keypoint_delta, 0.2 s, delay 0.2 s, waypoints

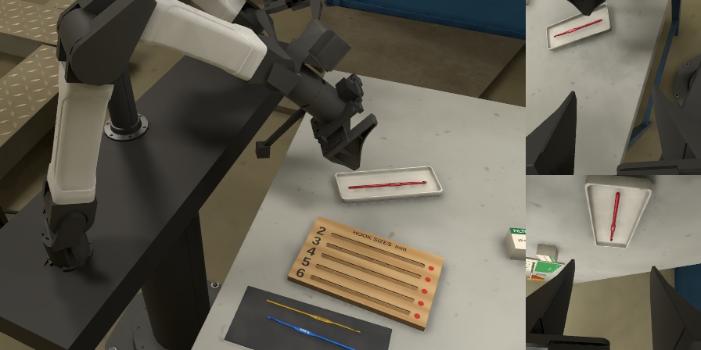R 150 638 716, 73 68 7, -10 0 100, 75. L 65 542 922, 27 75 -60, -95 30 -5, 75. Camera 738, 0 70 72, 100 0 0

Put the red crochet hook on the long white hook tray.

done
